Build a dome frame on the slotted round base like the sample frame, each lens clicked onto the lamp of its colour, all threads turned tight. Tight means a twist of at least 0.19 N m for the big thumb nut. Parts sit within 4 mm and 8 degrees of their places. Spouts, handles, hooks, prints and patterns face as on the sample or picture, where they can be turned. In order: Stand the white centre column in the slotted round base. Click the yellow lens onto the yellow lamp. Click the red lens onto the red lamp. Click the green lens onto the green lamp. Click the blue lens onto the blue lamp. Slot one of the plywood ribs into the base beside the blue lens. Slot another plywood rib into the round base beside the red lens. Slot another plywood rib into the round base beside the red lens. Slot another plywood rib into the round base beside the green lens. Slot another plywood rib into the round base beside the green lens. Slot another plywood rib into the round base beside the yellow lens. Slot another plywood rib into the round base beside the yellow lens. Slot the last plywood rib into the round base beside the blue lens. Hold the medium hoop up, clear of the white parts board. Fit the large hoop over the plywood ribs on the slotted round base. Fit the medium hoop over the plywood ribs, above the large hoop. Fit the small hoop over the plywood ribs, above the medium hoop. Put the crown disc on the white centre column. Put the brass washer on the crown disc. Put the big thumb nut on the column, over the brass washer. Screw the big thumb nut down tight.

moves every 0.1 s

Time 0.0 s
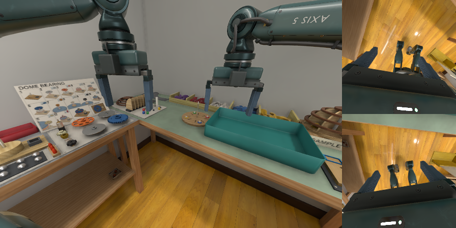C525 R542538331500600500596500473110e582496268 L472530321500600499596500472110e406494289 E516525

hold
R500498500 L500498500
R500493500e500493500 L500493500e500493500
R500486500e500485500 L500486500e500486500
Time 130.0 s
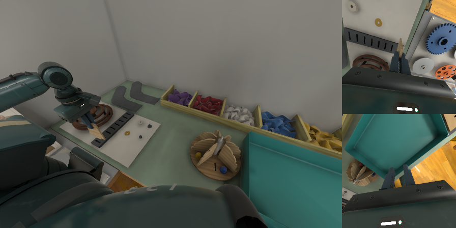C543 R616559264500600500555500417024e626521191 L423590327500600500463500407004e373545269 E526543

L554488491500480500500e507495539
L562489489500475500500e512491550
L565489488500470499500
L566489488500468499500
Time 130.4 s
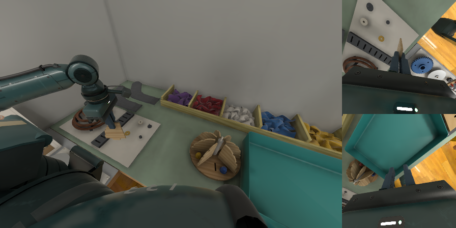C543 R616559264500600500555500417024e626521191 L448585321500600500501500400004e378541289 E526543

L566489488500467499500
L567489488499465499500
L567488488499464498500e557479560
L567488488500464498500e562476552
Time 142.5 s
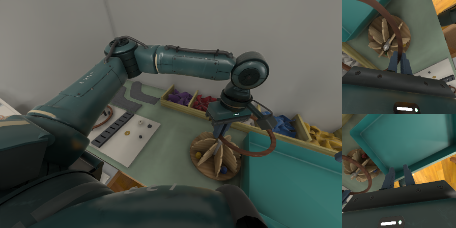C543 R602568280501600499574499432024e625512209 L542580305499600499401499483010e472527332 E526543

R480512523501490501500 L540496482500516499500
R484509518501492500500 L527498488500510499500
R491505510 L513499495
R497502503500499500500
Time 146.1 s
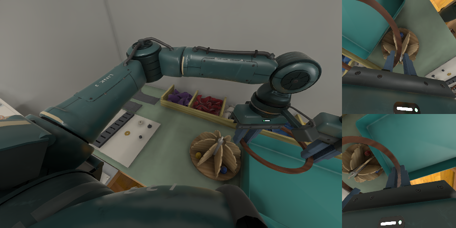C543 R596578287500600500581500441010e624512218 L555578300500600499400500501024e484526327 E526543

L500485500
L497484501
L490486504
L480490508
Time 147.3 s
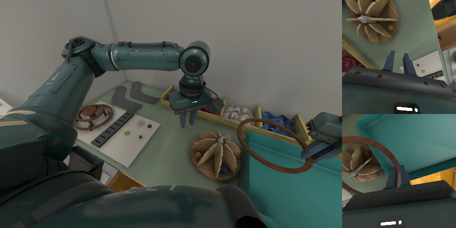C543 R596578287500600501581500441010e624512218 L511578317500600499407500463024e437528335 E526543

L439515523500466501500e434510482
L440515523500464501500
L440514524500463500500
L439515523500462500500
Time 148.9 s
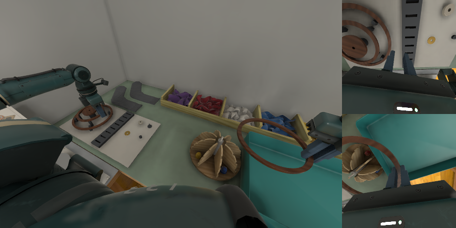C543 R596578287500600500581500441010e625512218 L410603357500600499576499435024e379541289 E526543

L478527510500492500500
L489533505500496500500
L497531502
L501521501
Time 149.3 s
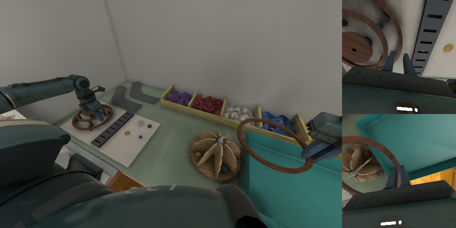C543 R596578287500600500581500441010e624512218 L404616360500600499581499441024e380541292 E526543

L501509500
hold
L500500500
hold
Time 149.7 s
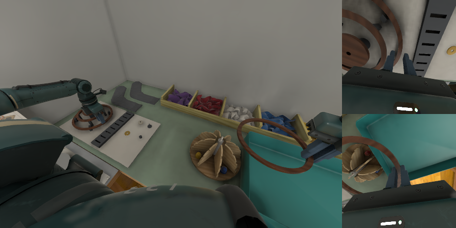C543 R596578287500600500581500441010e624512218 L404618360500600499581499441024e380541292 E526543

L500502500
L501506500
L501509500
L501510500
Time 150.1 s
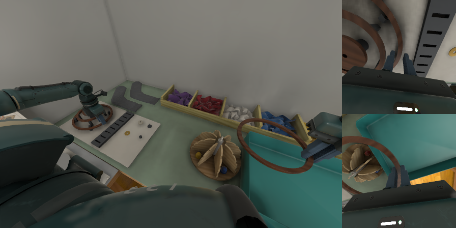C543 R596578287500600500581500441010e624512218 L404621360500600499581499441024e380541293 E526543

L500509500
L500506500
L500503500
hold
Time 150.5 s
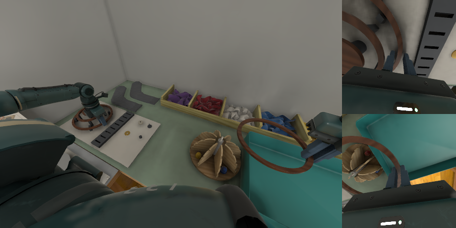C543 R596578287500600500581500441010e624512218 L404623360500600499581499441024e381542294 E526543

hold
L500500500500500500476
hold
hold
hold
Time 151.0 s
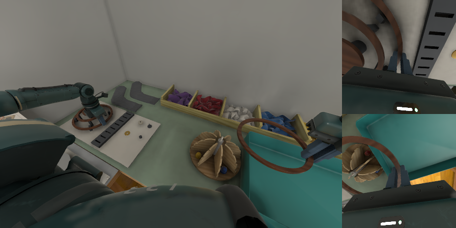C543 R596578287500600500581500441010e624512218 L404623360500600499581499441010e381542294 E526543

hold
hold
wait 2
L500492500
L501482500
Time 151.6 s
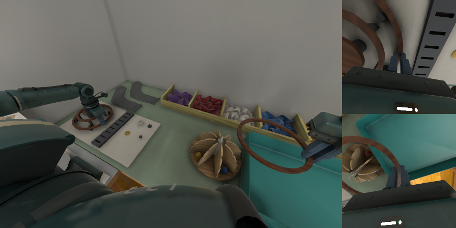C543 R596578287500600500581500441010e625512218 L404622360500600499581499442009e380541293 E526543

L504473498500502500500
R500500500 L510469495500503500500
L518471490500505501500
L529476485500508501500
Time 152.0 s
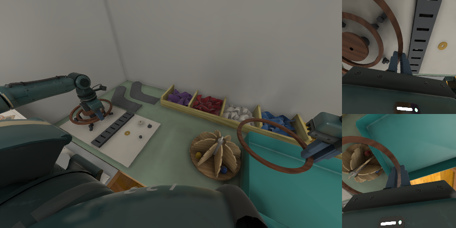C543 R596578287500600500581500441010e624512218 L408610358500600499578499438009e379541290 E526543

L539483480500512500500
L547488477500516500500
L553490474500519500500
L556490472500521500500
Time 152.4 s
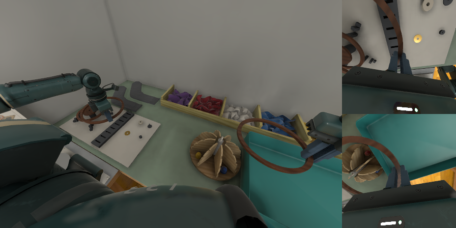C543 R596578287500600500581500441010e624512218 L428604348500600500563500422009e379540291 E526543

L556490472499523500500
L557490472499524500500
L557490472500525499500
Re500500500 L557490472500526499500e523495535
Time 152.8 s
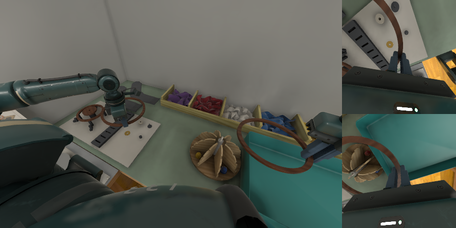C543 R596578287500600500581500441010e624512218 L452599335500600500531500405009e385540301 E526543

L557489472500526500500
L557488472500526500500
L557490471499525500500
L557490472499525499500
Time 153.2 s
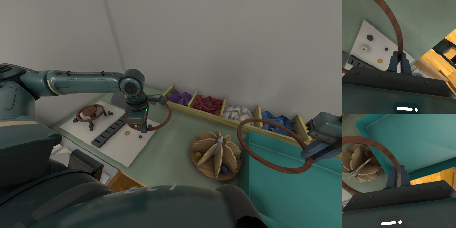C543 R596578287500600500581500441010e624512218 L476595323499600499493499400009e401537319 E526543

L557490472500524499500e558489537
Re499497500 L557489472500523499500
L557488472500521500500
L556489472500519499500
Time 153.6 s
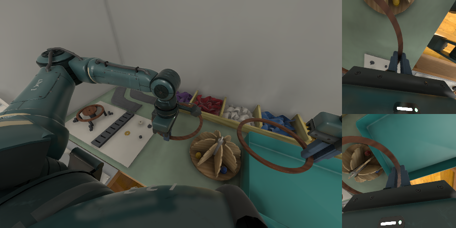C543 R596578287500600500581500441010e624511218 L500590311499600500460499408009e428532333 E526543

L553495473499517499500
L549499476499514499500
L543509479500508499500
L538520481500503499500
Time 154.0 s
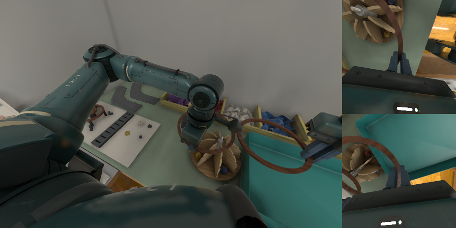C543 R596578287500600500581500441010e624511218 L520590300499600499443499418009e454532336 E526543

L535527482500501500500
L534529484
L524528489
L512523494
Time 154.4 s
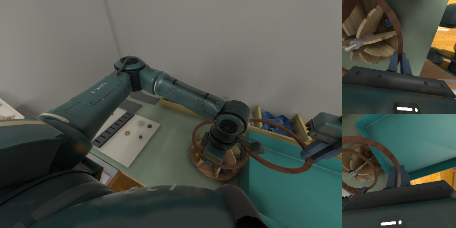C543 R596578287500600500581500441010e624511218 L534602293498600499442498419009e471539334 E526543

L504513498
hold
hold
hold
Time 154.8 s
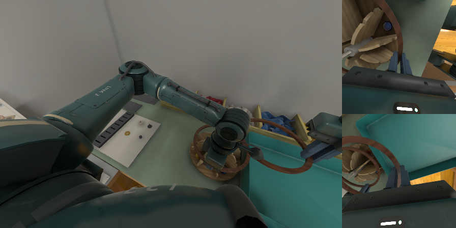C543 R596578287500600500581500441010e624511218 L535606292499600499442499419009e472541333 E526543

L498505501
L497510502501500500500
L498514501
L500515501
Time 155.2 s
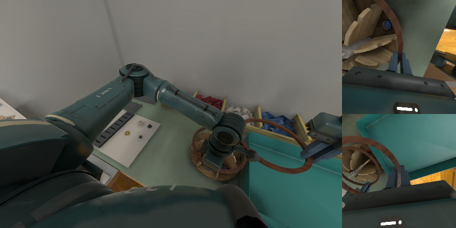C543 R596578287500600500581500441010e624511218 L534610293499600500442499419009e472543333 E526543

L500512500
L500508500e500502500
L500508500e500502500
L500510500e500504500
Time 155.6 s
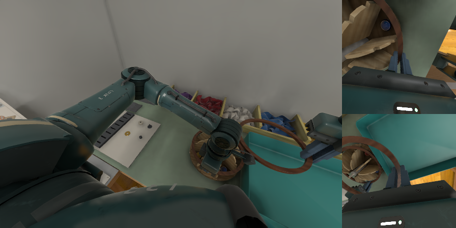C543 R596578287500600500581500441010e624511218 L534615293499600500442499419009e472545333 E526543

L500512500e500506500
L500511500e500505500
L500509500
L500507500
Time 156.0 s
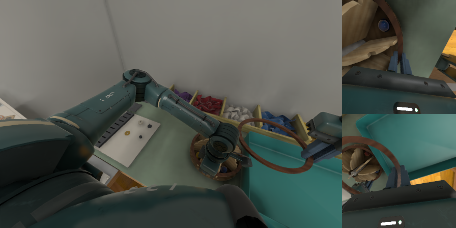C543 R596578287500600500581500441010e624511218 L534619293499600500442499419009e472547333 E526543

hold
hold
hold
L500500500
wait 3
L500500500500500500512
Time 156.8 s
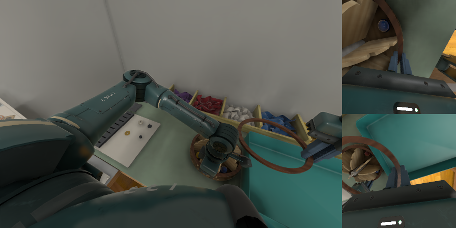C543 R596578287500600500581500441010e624511218 L534619293499600500442499419009e472547333 E526543

hold
hold
hold
hold
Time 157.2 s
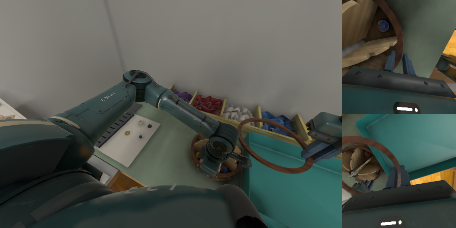C543 R596578287500600500581500441010e624511218 L534619293499600500442499419021e472547333 E526543

L500493500
L500484500
L499472501
L497462501500499500500
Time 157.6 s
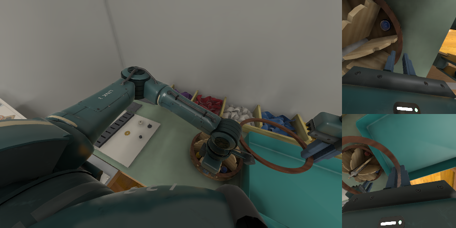C543 R596578287500600500581500441010e624511218 L534612293499600500442499419021e472544333 E526543

L489464506500497500500
L478473511500494500500
L464485518500490500500
L453494524500486500503e445493505
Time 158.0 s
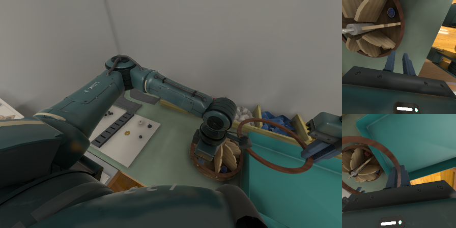C543 R596578287500600500581500441010e624511218 L525600298500600500449500414021e460537336 E526543

L446499528500482500500e433495501
L442500530500479500500e427498494
L439501531500477500500e424501485
L438500532500476501500e425501477
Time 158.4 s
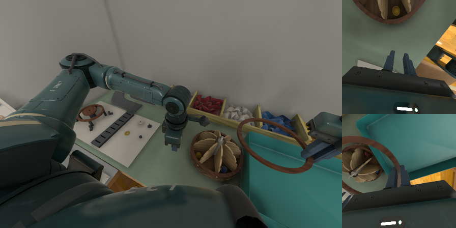C543 R596577287500600500581500441010e624511218 L501600310500600500477500403024e429536334 E526543

R495502500500502500500 L439500531500475501500e429503470
R488504501500504500500 L439499531500473501500
R477510502500509500500 L438501531500473500500
R469515504500515500500 L438501532500473500500
